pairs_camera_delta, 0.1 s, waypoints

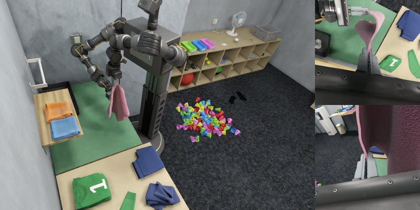R -261 -18 1463, 68 71 -17, -63 47 -62, 3. L -273 -133 1251, -14 71 69, 60 61 -51, 3. Base. Camera 2058, 15 -71 -69

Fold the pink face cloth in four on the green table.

R: position x=-10 y=-9 z=+6 rotation rx=+3.1 ry=-1.0 rz=+3.8 grip=-2 | L: position x=+8 y=+8 z=-2 rotation rx=+1.5 ry=-7.2 rz=-7.1 grip=-2 | base forward=+0 left=+0 turn_left=+0.1
